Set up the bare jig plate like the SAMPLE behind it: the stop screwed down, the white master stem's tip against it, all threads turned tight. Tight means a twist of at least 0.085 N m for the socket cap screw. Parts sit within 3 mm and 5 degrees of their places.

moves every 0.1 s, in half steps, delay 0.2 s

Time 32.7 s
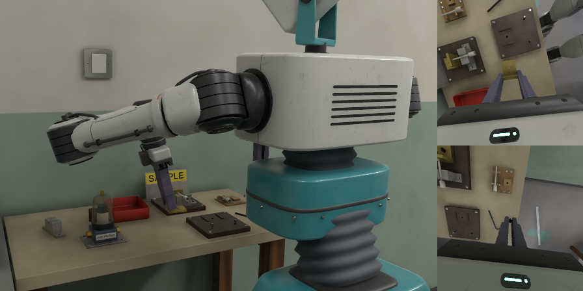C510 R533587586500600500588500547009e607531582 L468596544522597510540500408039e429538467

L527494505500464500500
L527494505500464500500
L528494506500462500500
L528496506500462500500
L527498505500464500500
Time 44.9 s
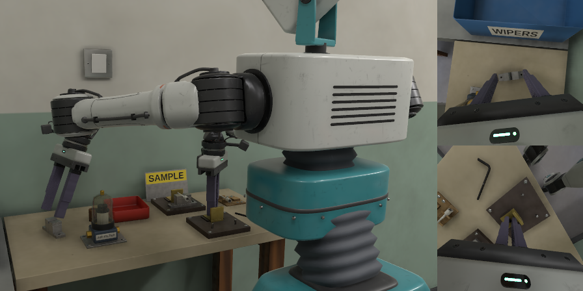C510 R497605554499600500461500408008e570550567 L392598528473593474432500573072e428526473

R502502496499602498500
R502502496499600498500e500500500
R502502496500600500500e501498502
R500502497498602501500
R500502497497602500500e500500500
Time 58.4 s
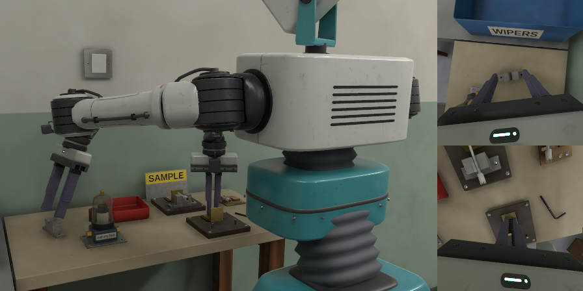C510 R497605554500600500600500498008e569531575 L392598528473593474432500573072e428526473

R500500500500604500500
R500500500500604500500
R500500500500606500500e503522495
R500500500500606500500
R500500500500606500500
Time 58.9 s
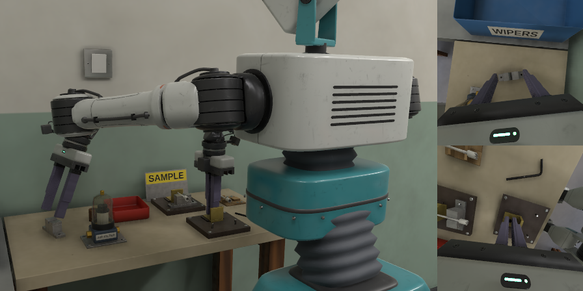C510 R497605554500600500552500415008e570535574 L392598528473593474432500573072e428526473

R500500500498606501500
R500500500500606500500
R500500500500606500500
R500500500500606500500
R500500500500606500500
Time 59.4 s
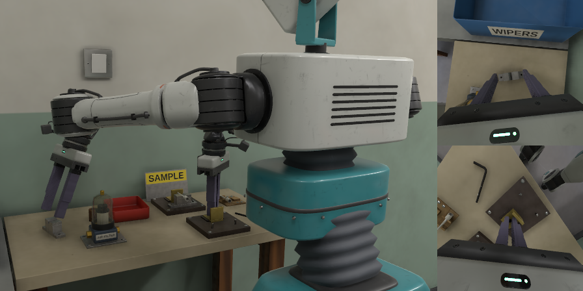C510 R497605554500600500455500411008e570540572 L392598528473593474431500573072e428526473

R500500500500606500500
R500500500500606500500
R500500500500606500500
R500500500498606501500
R500500500498604501500
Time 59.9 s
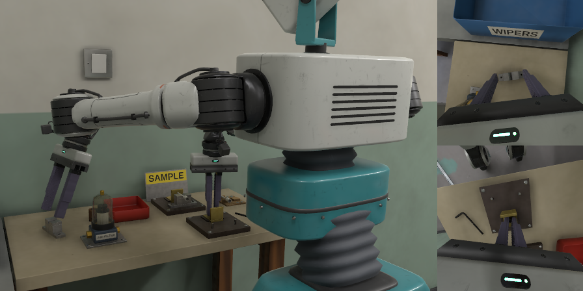C510 R497605554500600500400500491008e570545570 L392598528473593474432500573072e428526473

R500500500499602498510
R500500500499584498504
R500500500500560500500
R500500500500530500500
R502502499500508500500
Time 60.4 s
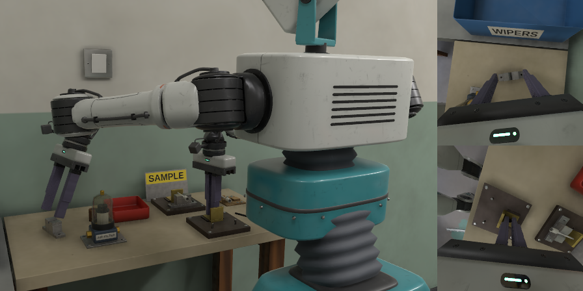C510 R497605554500600500434500575008e570550568 L392598528473593474432500573072e428526473

hold
R500500500500500500500
hold
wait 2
R500500500500478500500
R500500500500452500500
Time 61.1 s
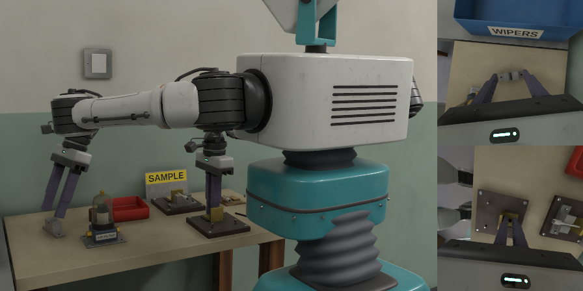C510 R497605554499600500446500584012e570551567 L392598528473593474432500573072e428526473

R500500500500424500500
R500500500500404500500
R500500500500396500500
R500500500500394500500e502484509
R500500500500394500500
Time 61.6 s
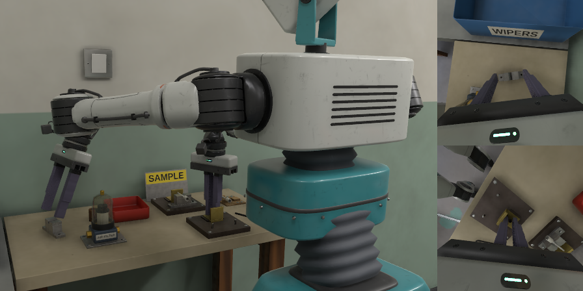C510 R497605554500600500410500544012e570547569 L392598528473593474432500573072e428526473

R500498500500394500500
R500500500500394500500
R500500500500394503500
R500500500498394501500
R500500500500394500500
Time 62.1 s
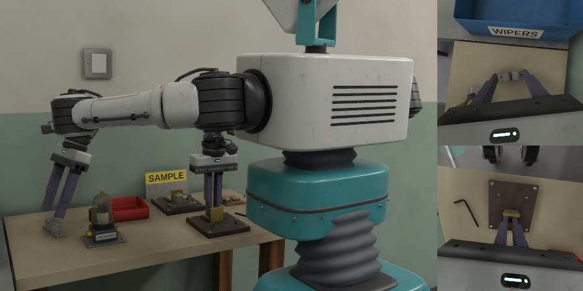C510 R497605554500600500415500447012e570542571 L392598528473593474432500573072e428526473

R500500500500394500500
R500498500500394500500
R500500500500396500500
R500500500500394500500
R500500500500394500500
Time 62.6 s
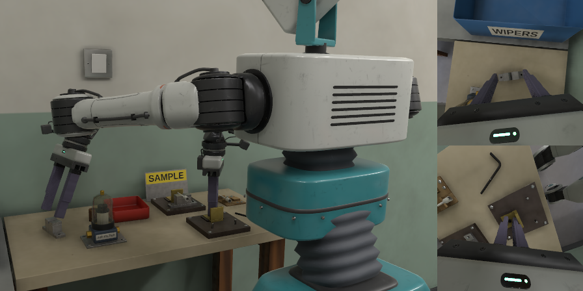C510 R497605554500600500501500400012e570537573 L392598528473593474431500573072e428526473

R500500500498394501500
R500500500498394501500
R500500500500394500500
R500500500500394500500
R500500500500394500500
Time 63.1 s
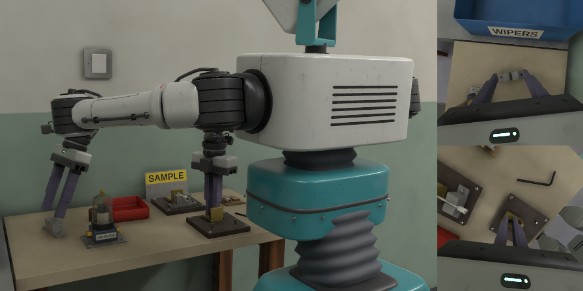C510 R497605554500600500585500448012e570533574 L392598528473593474432500573072e428526473

R500500500501394502500
R500500500501394502500
R500500500500394500500
R500500500500394500500
R500500500500394500500
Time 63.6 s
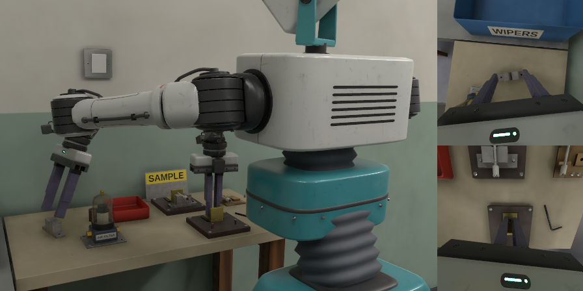C510 R497605554499600500589501545012e569530575 L392598528473593474432500573072e428526473

R500498500500398500488
R500498500500418500500
R500500500502440499500
R500502500502468499500
R500500500500490500500
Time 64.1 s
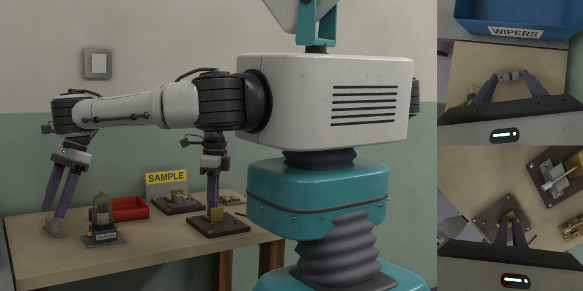C510 R497605554500600499517501599012e569527575 L392598528473593474432500573072e428526473

hold
hold
hold
hold
R500500500500522500500
R500500500500548500500
